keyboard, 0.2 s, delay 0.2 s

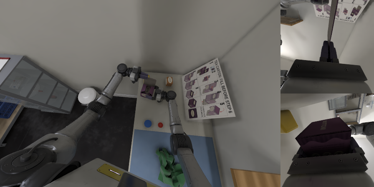R 70 688 319, -94 12 31, -31 0 -95, 85. L 41 549 371, 95 0 -31, 31 -8 95, 2. Head 20 66. Camera 779, 0 92 40, 100 0 0

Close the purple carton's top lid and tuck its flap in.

R> x3 L> a2 f4 s6 i16 l6 z3
